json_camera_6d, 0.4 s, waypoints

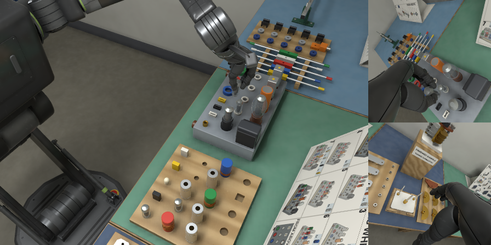R -325 283 496, 1 64 77, 72 53 -45, 96, tips 15 -12 123, 21 106 124, 4 106 125, -13 107 122, -28 104 102. L 146 -102 899, -7 68 73, -81 39 -44, 11, tips 15 -35 124, 23 -57 125, 7 -63 125, -10 -43 56, -22 -42 51. Base. Camera 807, -1 -64 -77
{"right": {"position": [-0.325, 0.283, 0.496], "rotation": [0.696, -0.557, 0.454, 0.718, 0.532, -0.448], "gripper": 0.096, "thumb": [0.015, -0.012, 0.123], "index": [0.021, 0.106, 0.124], "middle": [0.004, 0.106, 0.125], "ring": [-0.013, 0.107, 0.122], "little": [-0.028, 0.104, 0.102]}, "left": {"position": [0.146, -0.102, 0.899], "rotation": [0.588, 0.623, -0.517, -0.806, 0.393, -0.443], "gripper": 0.011, "thumb": [0.015, -0.035, 0.124], "index": [0.023, -0.057, 0.125], "middle": [0.007, -0.063, 0.125], "ring": [-0.010, -0.043, 0.056], "little": [-0.022, -0.042, 0.051]}, "base": [0.000, 0.000, 0.000]}

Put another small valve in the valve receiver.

{"right": {"position": [-0.325, 0.283, 0.495], "rotation": [0.696, -0.556, 0.455, 0.718, 0.532, -0.449], "gripper": 0.096, "thumb": [0.015, -0.012, 0.123], "index": [0.021, 0.106, 0.124], "middle": [0.004, 0.106, 0.125], "ring": [-0.013, 0.107, 0.122], "little": [-0.028, 0.104, 0.102]}, "left": {"position": [0.188, -0.148, 0.946], "rotation": [0.588, 0.622, -0.517, -0.806, 0.396, -0.441], "gripper": 0.000, "thumb": [0.017, -0.055, 0.117], "index": [0.021, -0.048, 0.122], "middle": [0.006, -0.051, 0.120], "ring": [-0.011, -0.043, 0.056], "little": [-0.021, -0.041, 0.051]}, "base": [0.000, 0.000, 0.001]}
